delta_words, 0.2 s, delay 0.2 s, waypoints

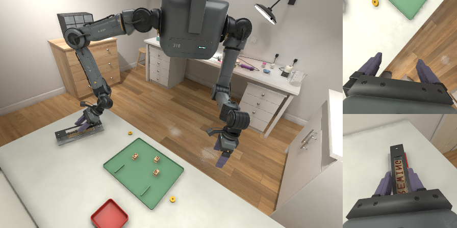R -472 718 709, -69 61 -39, -57 -13 81, 45. L 272 603 468, -11 99 -8, 14 10 98, 94. Base. Camera 1580, 6 63 78, 100 -10 0

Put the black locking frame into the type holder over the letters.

R right 1 down 2 near 1 tipaway 0 close 5 L right 0 B500500500
